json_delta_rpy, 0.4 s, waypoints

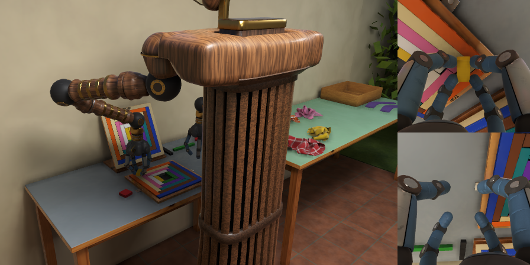R 416 -229 905, 1 5 -100, 71 71 4, 70, tips 0 -45 179, 45 0 179, 0 45 179, -44 0 179. L 520 102 862, 0 0 -100, 5 100 0, 34, tips 0 27 178, 28 -1 178, 1 -27 178, -27 1 178. Base. Camera -905 949 1715, 70 -62 -36, -66 -75 1

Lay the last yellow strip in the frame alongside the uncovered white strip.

{"right": {"position": {"x": -8.7, "y": -103.6, "z": 16.5}, "rotation": {"roll": -2.0, "pitch": 0.5, "yaw": 0.0}, "thumb": {"thumb_x": 0.0, "thumb_y": -0.5, "thumb_z": -0.1}, "index": {"index_x": 0.1, "index_y": 0.0, "index_z": -0.1}, "middle": {"middle_x": 0.0, "middle_y": 0.3, "middle_z": 0.0}, "ring": {"ring_x": -0.1, "ring_y": -0.1, "ring_z": -0.1}}, "left": {"position": {"x": -20.1, "y": -40.4, "z": -2.3}, "rotation": {"roll": 0.1, "pitch": 0.1, "yaw": -17.5}, "grip": 0.10, "thumb": {"thumb_x": 0.0, "thumb_y": -2.7, "thumb_z": -1.1}, "index": {"index_x": -4.0, "index_y": 3.9, "index_z": -1.1}, "middle": {"middle_x": -3.8, "middle_y": 4.0, "middle_z": -1.1}, "ring": {"ring_x": 3.3, "ring_y": -2.6, "ring_z": -1.3}}}
